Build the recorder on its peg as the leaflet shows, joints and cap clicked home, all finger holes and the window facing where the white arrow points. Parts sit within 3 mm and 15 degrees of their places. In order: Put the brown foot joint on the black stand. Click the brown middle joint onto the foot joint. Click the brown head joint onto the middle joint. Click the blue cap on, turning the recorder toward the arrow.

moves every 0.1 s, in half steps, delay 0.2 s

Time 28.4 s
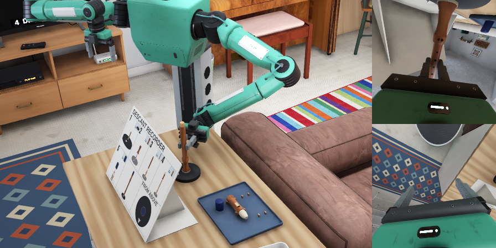C532 R396710731501600500587499450110e320669784 L480756625462497408592500462020e581712681

hold
L501496504
hold
hold
hold
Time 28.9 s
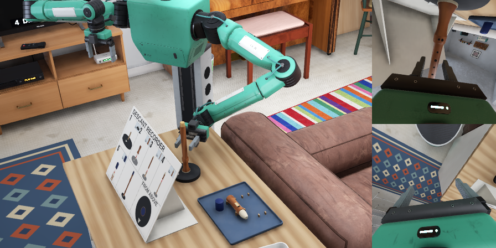C532 R396710731501600500587499450110e320669784 L480756625462499408592500462046e582712681

L512498521
L527498540502498500500
L543500531510494500500
L549502510521490498500
L552504494529488498500
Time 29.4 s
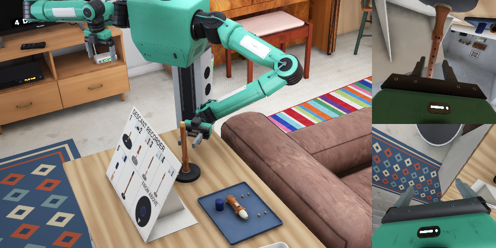C532 R396710731501600500587499450110e320669784 L485756630464503407593501464046e586710685

L550504484531486498500
L545504468533484498500
L540506455535484499500
L533506447533484498500
L525510444533484500500
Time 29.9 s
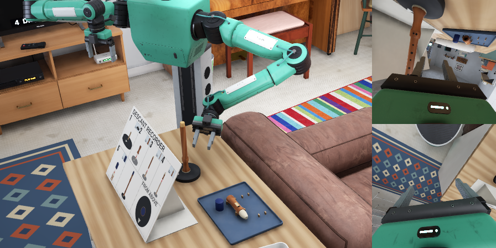C532 R396710731501600500587499450110e320669784 L499758623477531408597509479046e594703691

L524510440535484501500e485486483
L522508439535484501500
L522508441533482500500
L525508446533482500500
L526506450535482501500
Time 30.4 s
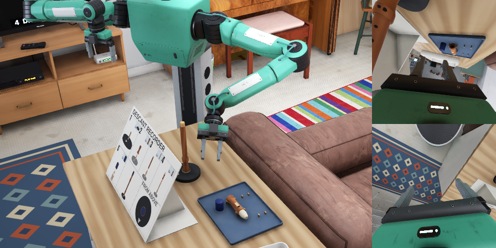C532 R396710731501600500587499450110e320669784 L505761608489557418599513496046e592700689

L526504450534482503500
L525504454532484502500
L525502454535484501500
L523502456535484501500
L521502457534486503500
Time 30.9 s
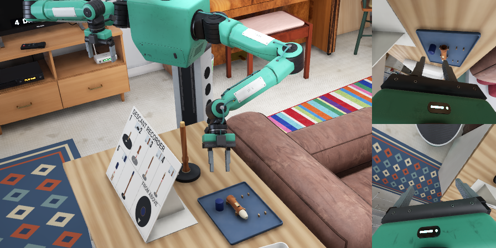C532 R396710731501600500587499450110e320669784 L513763593500579439598513516046e586699682

L520502461534488503500e447494461
L517502465534488503500
L517506467534488503500
L518512471534490503500
L516516481534490505500
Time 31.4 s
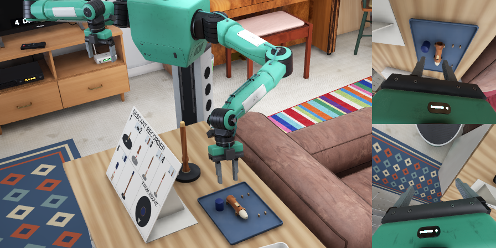C532 R396710731501600500587500450110e320669784 L519765580503596473594507534046e570698671

L515520489532488504500
L514530491526490503500
L513540488516494501500
L510542492
L504534499
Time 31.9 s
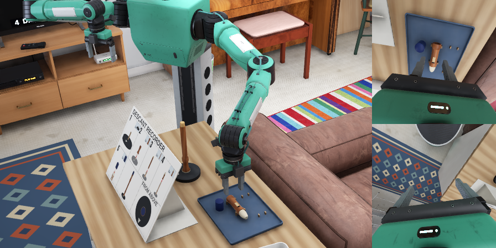C532 R396710731501600500587500450110e320669784 L523773575500600500591500543046e552703663

L502518502500500500500
hold
hold
hold
hold
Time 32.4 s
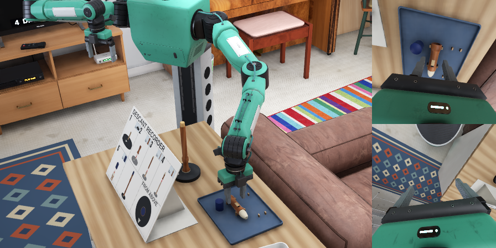C532 R396710731501600500587499450110e320669784 L524778575500600500590500543046e549706663

hold
L499496504
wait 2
L499510504
L499524504
L500530502
L502530502
L499526504
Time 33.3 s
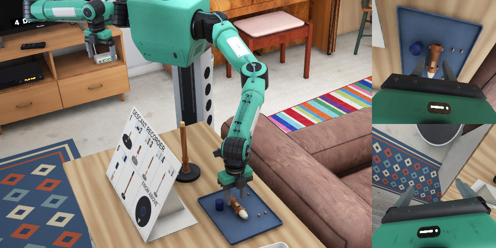C532 R396710731501600500587499450110e320669784 L524782575500600500590500543046e548708663

L499518504
L501508504
hold
hold
L499496504498500500460
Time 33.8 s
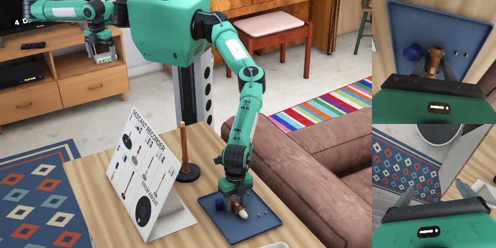C532 R396710731501600500587499450110e320669784 L524788575500600500590500543046e546710663

L499496504498500500460
L500496502500500500460
L500496502500500500476
hold
hold
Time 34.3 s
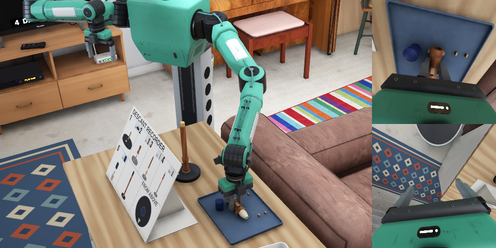C532 R396710731501600500587499450110e320669784 L524788575500600500590500543024e547710663

L499472504e499484496
L496446507
L491424513498502500500
L487412516492504500500
L484418511482508500500
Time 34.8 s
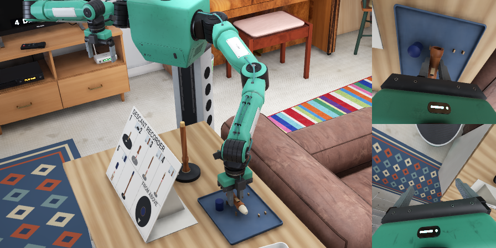C532 R396710731501600500587499450110e320669784 L523781575500600500591500542024e549707663

L480430506471512500500
L476436506467512500500e554472525
L474436509465512499500e547476522
L471440513465512499500e546482525
L472444517465512501500e540486522
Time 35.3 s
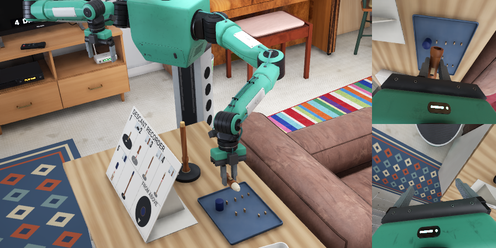C532 R396710731501600500587499450110e320669784 L517759577500596473595509531024e568696670

L472446519465514501500
L471446521465514499500
L473450523465512499500
L472450527465512501500
L471450531465514501500
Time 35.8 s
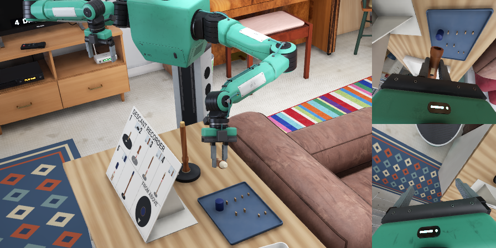C532 R396710731501600500587499450110e320669784 L510745582495582443597516515024e579694677

L473450531465514499500
L473450533467514500500
L472450537467514502500
L474450540465514501500
L474448540465514501500
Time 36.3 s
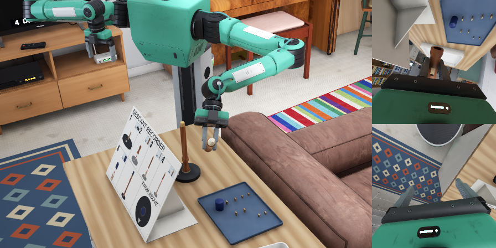C532 R396710731501600500587499450110e320669784 L503733589487563423598518498024e586694682

L473450542467514502500
L473450544467516502500
L473454546465516499500
L470460549465516499500
L467468553467516500500
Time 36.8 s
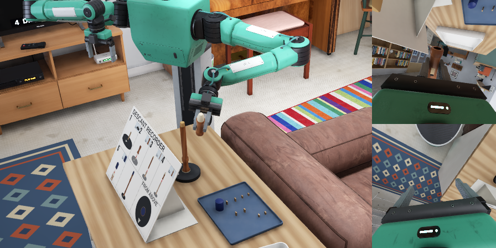C532 R396710731501600500587499450110e320669784 L494718601473532409596514477024e593695690

L466476556467518500500
L463488562468518498500
L463498562472516498500
L467502555478512498500e494502491
L471502545486508499500
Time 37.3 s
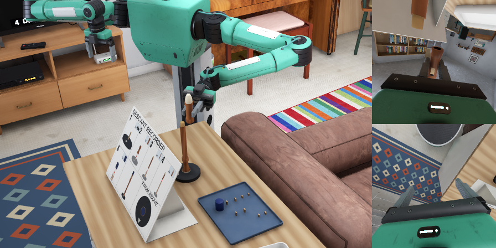C532 R396710731501600500587499450110e320669784 L485714616459505409591504459024e595697692

L477506534494504499500
L485514524
L493508513
hold
L500498502
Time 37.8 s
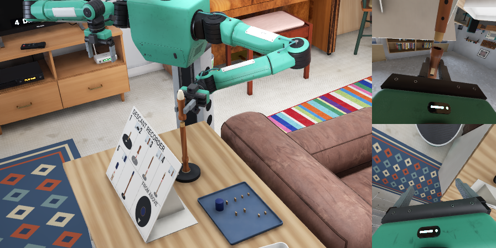C532 R396710731501600500587499450110e320669784 L480716624455500411589500455024e593698690

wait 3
L500498502
hold
hold
L498502502
L496508501
L498510502
L500510502
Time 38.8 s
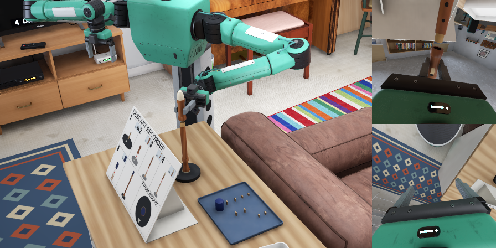C532 R396710731501600500587499450110e320669784 L479717624455500411589500455024e593698689

L500508502
L500506502
L500506502
L499504504
L499502504
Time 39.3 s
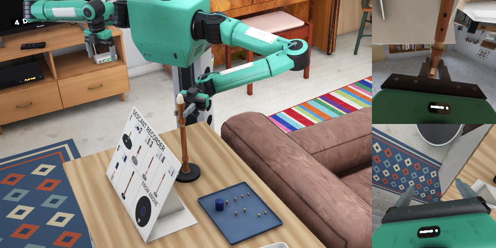C532 R396710731501600500587499450110e320669784 L479720623455500411589500455024e592699689

hold
L500498502
hold
L500498502
L500502502
L500508502
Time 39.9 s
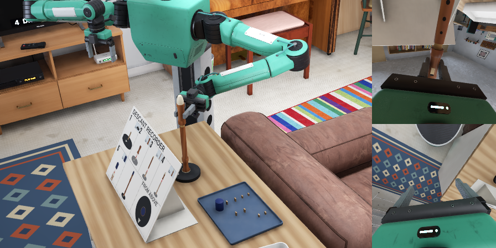C532 R396710731501600500587499450110e320669784 L479721624455500411589500455024e592699689

L500512502
L500512502
L500512502
L501514504
L502518502
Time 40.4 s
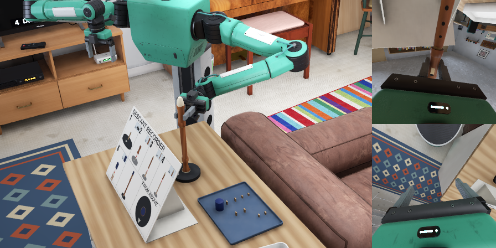C532 R396710731501600500587499450110e320669784 L479723623455499411589500455024e592700688

L500518502
L500520502
L500524500
L500500500500500500500
L500498500502500498500
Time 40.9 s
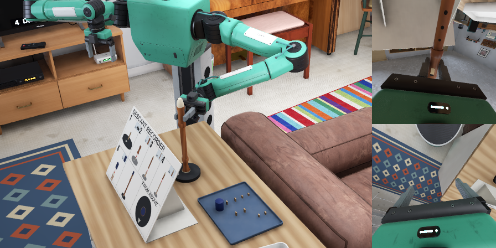C532 R396710732501600500587499450110e320669784 L479724624455498411589500455024e591700688

hold
hold
hold
L501498504
L501498504502500500526
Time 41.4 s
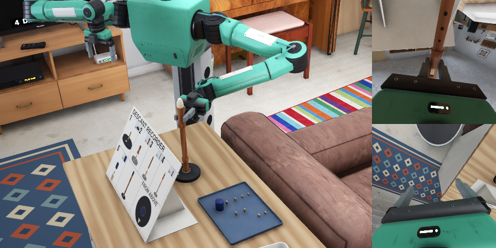C532 R396710731501600500587499450110e320669784 L479724623455499411589500455024e591700688

hold
hold
hold
hold
hold
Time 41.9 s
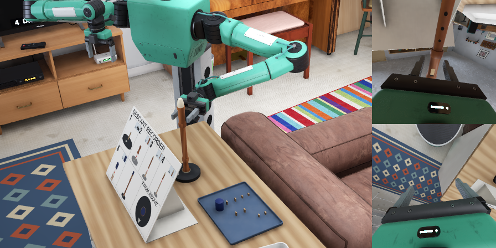C532 R396710731501600500587499450110e320669784 L479724624455499411589500455050e592700688

L512500521
L525502538502500498500
L541510531508502491500
L548518514515502487500
L553522500520502482500
L555524493523500476500
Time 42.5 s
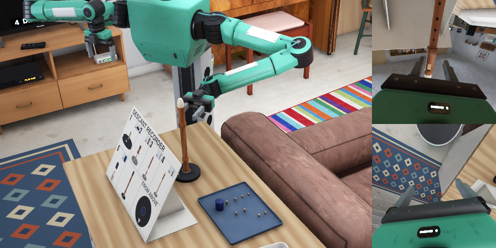C532 R396710731501600500587499450110e320669784 L486726629455505411589498455050e597698694

L549526481524500472500
L538528471524502472500
L528530461524502474500
L520532453524500474500
L510530449524500474500
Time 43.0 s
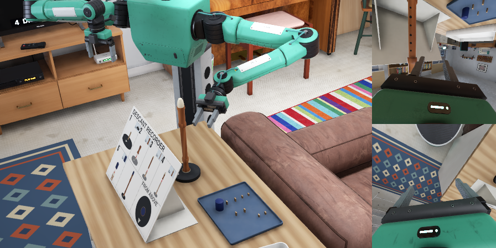C532 R396710731501600500587499450110e320669784 L499735622459538417587487452050e604694704

L507530446525500474500
L507528444527502475500
L505526444527502477500
L505524444529502479500
L505522444529502479500e450496445
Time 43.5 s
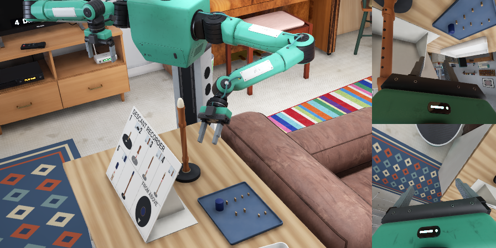C532 R396710731501600500587500450110e320669784 L502744606470565430582480447050e596696693

L505522446531502480500e446494444
L506522448530504482500e442496446
L508522451530506484500
L509522453530506484500
L511524457532506484500
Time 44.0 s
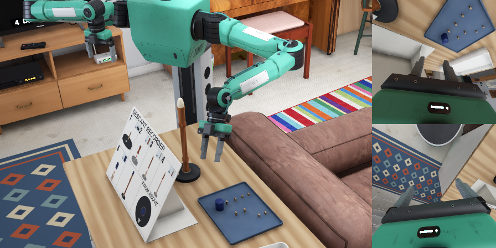C532 R396710731501600500587499450110e320669784 L504751591481587454577484438050e582695679

L512522460529508485500
L513524464529508485500
L514528470530508484500
L511530476528508483500
L509530484525508485500
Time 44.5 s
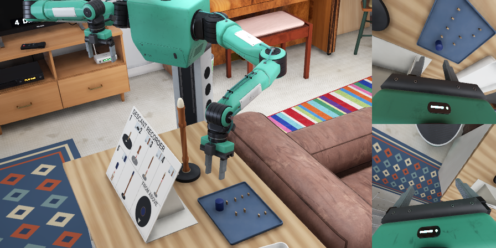C532 R396710731501600500587500450110e320669784 L508759579492598484570494429050e562696667

L511538486518506489500
L509546485511504494500
L506544491
L502536498500500498500
L502518500
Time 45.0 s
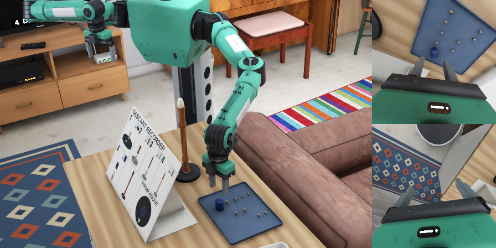C532 R396710731501600500587499450110e320669784 L510770575499600500566500425050e545702661

hold
L499496504
L499496504
hold
hold
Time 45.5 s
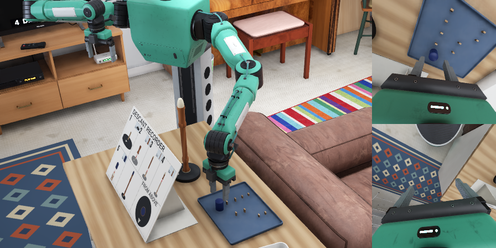C532 R396710731501600500587499450110e320669784 L510773574500600500566500425050e544703661

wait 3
L499510504
L499526504e482510496
L497534504e475514493
L498532502
L497528504
